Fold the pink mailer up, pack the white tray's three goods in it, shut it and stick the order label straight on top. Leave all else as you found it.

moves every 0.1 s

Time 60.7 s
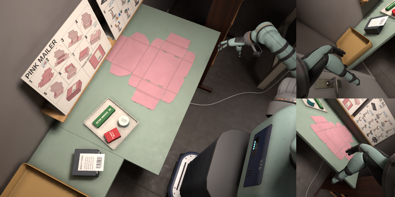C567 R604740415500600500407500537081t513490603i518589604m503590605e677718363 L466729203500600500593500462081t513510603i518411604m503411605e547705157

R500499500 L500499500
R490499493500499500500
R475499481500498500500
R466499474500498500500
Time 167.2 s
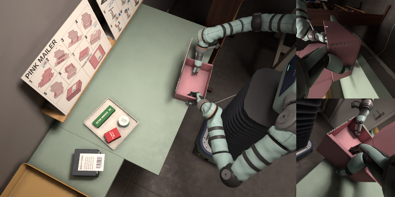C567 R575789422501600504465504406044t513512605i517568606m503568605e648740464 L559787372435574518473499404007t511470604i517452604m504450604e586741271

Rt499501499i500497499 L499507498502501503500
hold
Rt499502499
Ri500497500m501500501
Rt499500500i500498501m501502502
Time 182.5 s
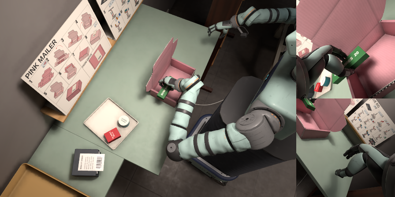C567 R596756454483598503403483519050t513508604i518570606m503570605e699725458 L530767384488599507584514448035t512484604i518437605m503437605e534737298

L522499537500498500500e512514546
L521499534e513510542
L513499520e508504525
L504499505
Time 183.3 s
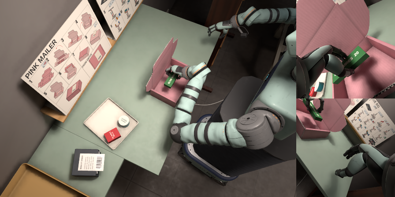C567 R596756454483598503403483519050t513508604i518570606m503570605e699725458 L538767399488599507585514450035t512484604i518437605m503437605e539742314

L492533503
L493539503e501501498
L496537500e502502499
L499526498e502503499
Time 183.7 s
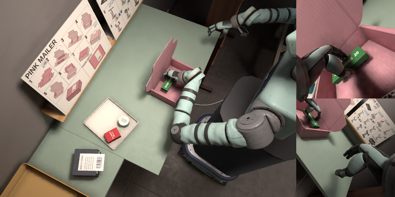C567 R596756455483598503403483519050t513508604i518570606m503570605e699725458 L535784400488599506585514450035t512484604i518437605m503437605e539743313

L500515498e502502500
L500506499e501501501
Le500500501
hold
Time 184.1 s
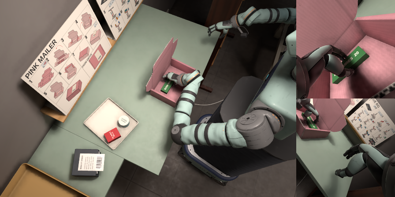C567 R596756454483598503403483519050t513508604i518570606m503570605e699725458 L535788400488599507585514450035t512484604i518437605m503437605e540743313

hold
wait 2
L500499498500499500500
hold
hold
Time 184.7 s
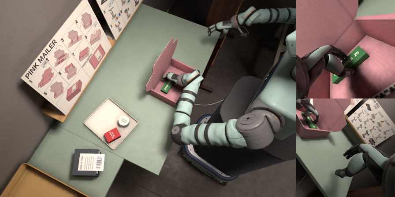C567 R596756454483598503403483519050t513508604i518570606m503570605e699725458 L535788400488599507586513450035t512484604i518437605m503437605e540744313

Lt501484496i500510498m501506498
L500498499t500495499i500503499m500502499
Lt500501500i500499500m500499500
Lt500501500i500498500
Lt500501500i500498500m500498500
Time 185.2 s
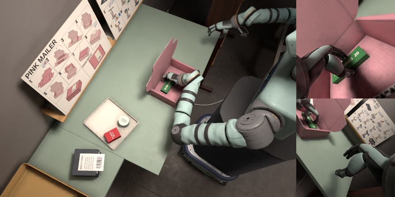C567 R596756454483598503403483519050t513508604i518570606m503570605e699725458 L535788400488599507586513450039t512486604i518436605m503435605e540744313

Lt500501500i500498500m500498500
Lt500504500i500496500m500496500
Li500497500
Lm500499500
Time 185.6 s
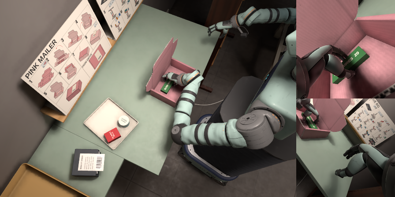C567 R596756454483598503403483519050t513508604i518570606m503570605e699725458 L535788400488599507586514450046t512490604i518432605m503432605e540744313

Lt501501500
Lt501500500
hold
L500496499
L500483498
L501469498
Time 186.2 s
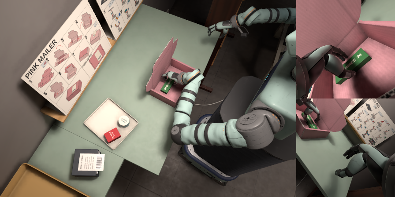C567 R596756454483598503403483519050t513508604i518570606m503570605e699725458 L535783400488599507586514450046t513490604i518432605m503432605e539743313

L503459498e495494503
L504455495500498500500t500502500i500498500m500498500e496494504
L496465483500494500500
L487479470500490499500t500502500i500498500m500497500
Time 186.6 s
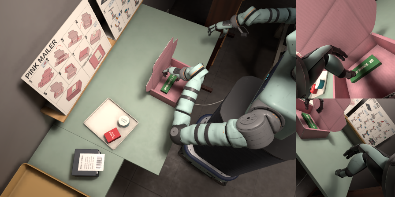C567 R596756455483598503403483519050t513508604i518570606m503570605e699725458 L534767395488599507589513456049t513491604i518430605m503430605e538742312

L480491460500487498500t500502500i500498500m500497500
L477497454500487498500t500502500i500498500e500502465
L476500452499487499500t500503500i500497500m500497500e498498462
L476500452499487499500e500496462
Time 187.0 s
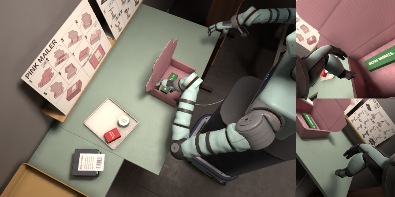C567 R596756454483598503403483519050t513508604i518570606m503570605e699725458 L524766375490599505596511473054t512494604i518427605m503427605e538743297

L474499452499487498500t500504500i500496500m500496500e501494461
L473499453499487498500t500502500i500498500m500498500e501490462
L471500456500487499500t500504500i500496500m500496500e500488465
L469499459500487499500i500498500m500498500e500486470
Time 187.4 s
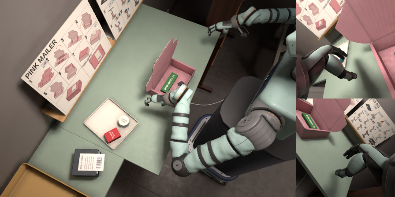C567 R596756454483598503403483519050t513508604i518570606m503570605e699725458 L512766356492600503599508492061t512497605i518424605m503424605e538738280

L467499462499487499500t500504500i500496500m501496500e499485475
L465499465499488498500
L464499469500488498500t500504500i500496500m500496500
L462498472500487499500
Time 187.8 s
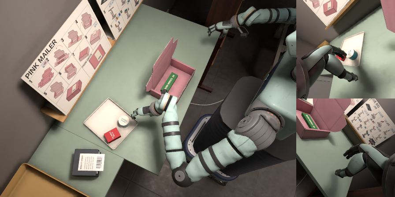C567 R596756454483598503403483519050t513508604i518570606m503570605e699725458 L496766341495600501599505511069t512502605i518420605m504420605e538732271

L459498474500487499500t500504500i500496500m500496500
L457498476500488499500
L456498478499488499500t500503500i500497500m500496500
L455499479499488499500t500502500
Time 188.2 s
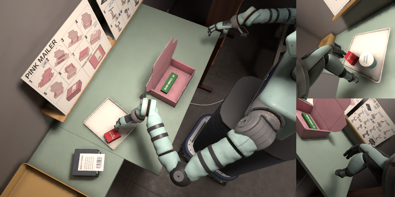C567 R596756454483598503403483519050t513508604i518570606m503570605e699725458 L476766331498600500595502530078t512506604i518415605m503416605e535728271

L455501480500488500500t501503500i499497500m500497500
L459505481500488500500
L473518487500488499500t500503499i500497499m500497500
L488527494500489500500
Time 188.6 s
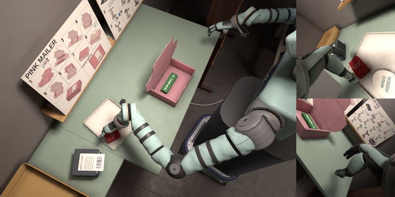C567 R596756454483598503403483519050t513508604i518570606m503570605e699725458 L461772324501600500588499547081t513508604i518412605m503413605e532727278

L497519499499494501500
L501506500t500501500
hold
L501498500500500500500
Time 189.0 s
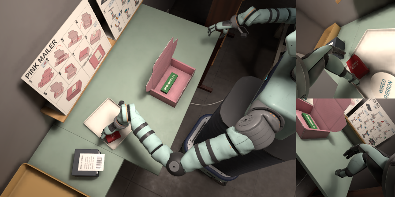C567 R596756454483598503403483519050t513508604i518570606m503570605e699725458 L461776324500600499587500550081t513510603i518411604m503412605e532729280

hold
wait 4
L501498500
hold
hold
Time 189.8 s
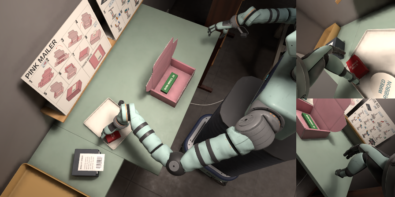C567 R596756454483598503403483519050t513508604i518570606m503570605e699725458 L461776324500600499587500550081t513510603i518411604m503412605e532729281

L501514500t500499500i500503501
L501527500t500496501i500506501m500503500e502506506
L500524500t500494501i500508501m500505500
L500514500i500506500m500505500
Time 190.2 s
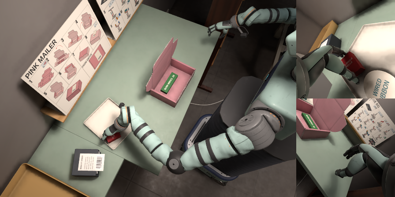C567 R596756454483598503403483519050t513508604i518570606m503570605e699725458 L460784325501600499587500550079t512507604i518417605m503414605e533731283

L501506499i500505500m500505500
L502501500t500498500i500505500m500505500
Lt500503500i500500501m500505500
Lm500505500
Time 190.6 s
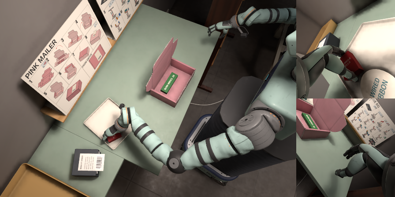C567 R596756454483598503403483519050t513508604i518570606m503570605e699725458 L461786325500600499587500550072t513504605i518421605m504420605e533732283

L500499499i500499500m500505500
Li500498499m500505500
Lt500496501i499500500m500501500
Lt500487503i500505501m500502500
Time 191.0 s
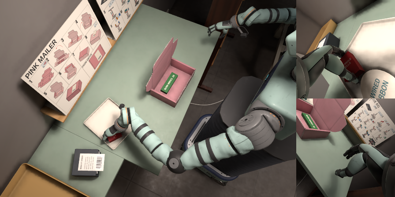C567 R596756454483598503403483519050t513508604i518570606m503570605e699725458 L460786324500600500587500550073t513507604i518419605m504424605e533732283

Lt501479503i500511502m500505500
Lt500479502i500512501m500508499
Li499511501m500510499
Lt499484501m500511499
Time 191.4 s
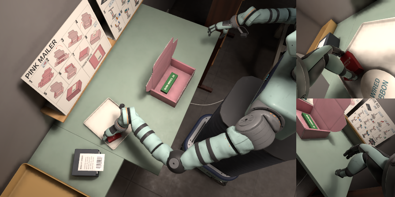C567 R596756454483598503403483519050t513508604i518570606m503570605e699725458 L460786324500600499587500550065t513500606i517423606m503423605e533732283

hold
hold
L501491500
L501482500
L501469499501501500500
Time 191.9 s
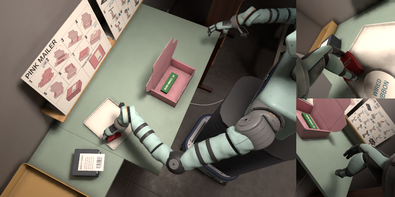C567 R596756454483598503403483519050t513508604i518570606m503570605e699725458 L461781325500600500587500550065t512501606i517423606m503423605e533731282

L501460499500504500500
L502464500500510500500
L502472501500516500500
L506480503500518500500
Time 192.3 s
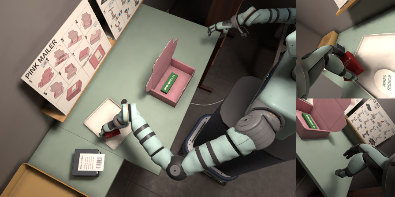C567 R596756454483598503403483519050t513508604i518570606m503570605e699725458 L461767325500600500594500533065t512501606i517423606m503423605e532726276

L511486506500518500500e501489484
L516491511500518500500
L520495514500518499500
L522497515501518499500
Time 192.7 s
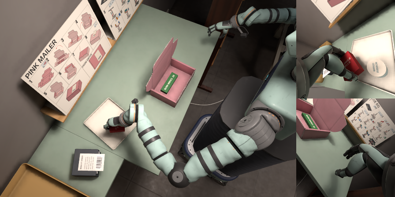C567 R596756454483598503403483519050t513508604i518570606m503570605e699725458 L468765330500600499600500506065t512501606i517423606m503423605e533723270

L522498515501517500500
L521499515500517500500
L521499515500518499500
L521499515501518499500
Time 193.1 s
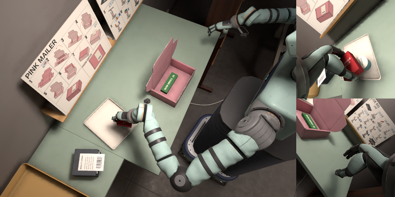C567 R596756454483598503403483519050t513508604i518570606m503570605e699725458 L478765337500600500598500479065t512501606i517423606m503423605e535722266

L521499515501517500500
L522499515500517500500
L522499515500518499500
L521499515500518499500
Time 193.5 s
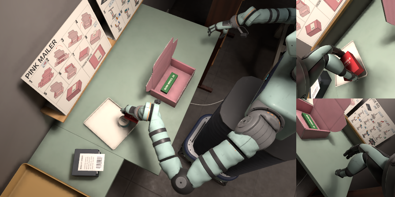C567 R596756454483598503403483519050t513508604i518570606m503570605e699725458 L487765344500600499589500454065t512501606i517423606m503423605e536722264

L521499514501517500500
L521498514501517500500t499485501i500510500
L521498514500517499500
L521499515500518499500
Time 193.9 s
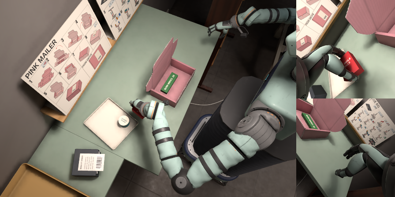C567 R596756454483598503403483519050t513508604i518570606m503570605e699725458 L496765351500600500573500432065t512502605i517424606m503424605e536722264

L521499515500518500500
L521498515501517500500
L521498515501517500500
L521499514500518499500
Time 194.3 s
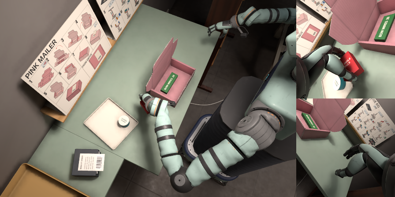C567 R596756454483598503403483519050t513508604i518570606m503570605e699725458 L505765358499600500552500415065t512502605i517424606m503424605e535722265

L521499515500518499500
L521499515500517500500
L521499514500517500500
L521498515500518500500
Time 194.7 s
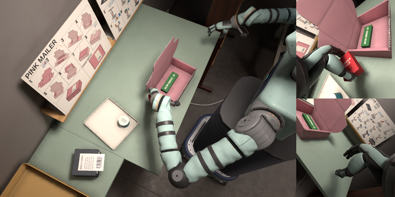C567 R596756454483598503403483519050t513508604i518570606m503570605e699725458 L514765364499600500527500404065t512502605i517424606m503424605e534723269

L521498515500518499500
L521499514501517499500
L521499514501517500500
L521498514500517500500
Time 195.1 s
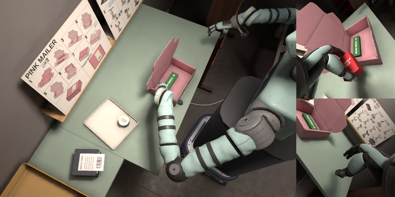C567 R596756454483598503403483519050t513508604i518570606m503570605e699725458 L524765371499600500501500400065t512502605i517424606m503424605e532724275

L521498515500517500500
L521499515500518499500
L521499514500518499500
L521498514500517500500
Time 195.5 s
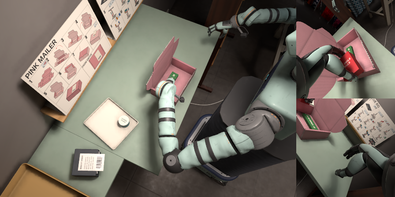C567 R596756454483598503403483519050t513508604i518570606m503570605e699725458 L533765378500600500473500404065t512502605i517424606m503424605e529726282

L521498514500517500500
L521499515500518500500
L520499514500516500500
L512498508501510500500
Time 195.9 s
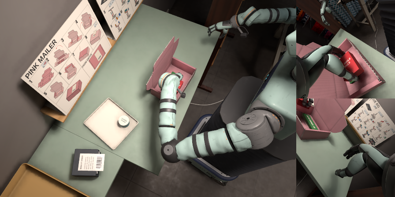C567 R596756454483598503403483519050t513508604i518570606m503570605e699725458 L541766384500600500451500413065t512502605i517424606m503424605e528727292

Lt501484502m501509500
hold
hold
hold
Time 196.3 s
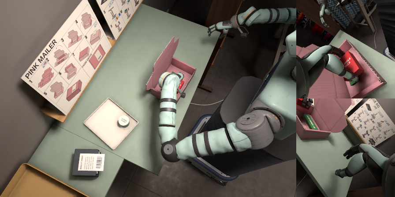C567 R596756454483598503403483519050t513508604i518570606m503570605e699725458 L541765384500600501450500414066t512502605i518424606m504424606e528727293

hold
L500499499
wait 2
L502517501500501500500e507514504
L503536504500502500500e513524507
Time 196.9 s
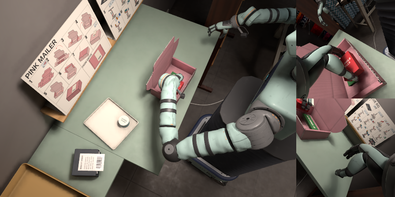C567 R596756454483598503403483519050t513508604i518570606m503570605e699725458 L542771385500600500449500414066t512502606i518424606m504424606e529730293

L502541503e514523505
L501537500e514519503
L501526498
L501514498
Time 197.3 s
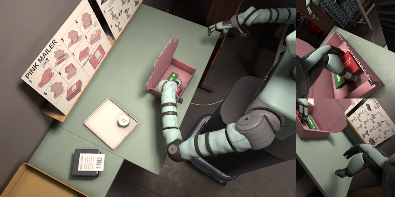C567 R596756454483598503403483519050t513508604i518570606m503570605e699725458 L542786386500600500448500415066t512502606i518424606m504424606e535738295

L501505499
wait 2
Lt500492501i500505500m500505499
Lt499500500i500500501m500501500
Lt500501500i500499500m500499500
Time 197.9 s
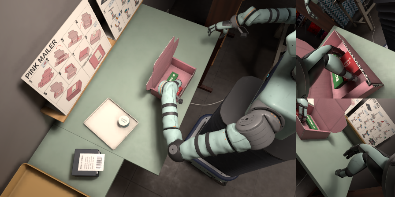C567 R596756454483598503403483519050t513508604i518570606m503570605e699725458 L542786386500600501448500415069t512504605i518422606m504423606e535739295

Lt500501500i500499500m500498500
Li500499500
hold
L500490499
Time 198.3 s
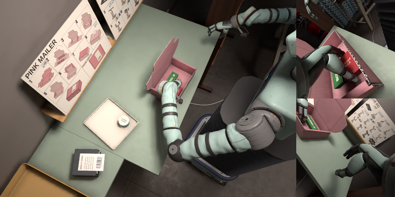C567 R596756454483598503403483519050t513508604i518570606m503570605e699725458 L542786386500600500448500414072t512505605i518421606m504421606e535739295

L500476499
L501464499
L500456499500498499500i500498500m500497500
L495461493500493498500t500499500i500497499m500496500
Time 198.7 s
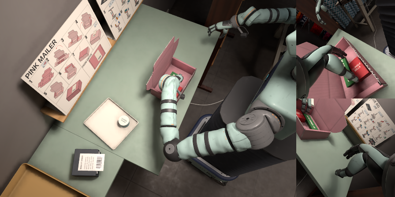C567 R596756454483598503403483519050t513508604i518570606m503570605e699725458 L542770385500600501451501413072t512504605i518420606m504419606e530732294

L486476483500487496500t500500499i500497499
L478489474501483495500t500501500m500499500
L473496468501482495500i500498499m500499499e507495463
L472499466501482495500i500499500
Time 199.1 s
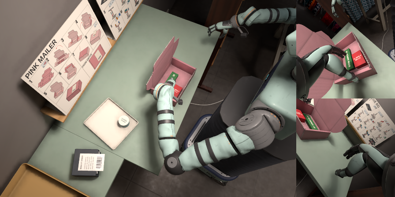C567 R596756454483598503403483519050t513508604i518570606m503570605e699725458 L532766374507600503474504403075t512505605i518417605m504417605e531727281

L472499466501482495500
L470499466501482495500i500502500m500501500
L468500466501482496500t500495501i500505501m500503501
L467500468500482496500t501500500i500499500m500501501
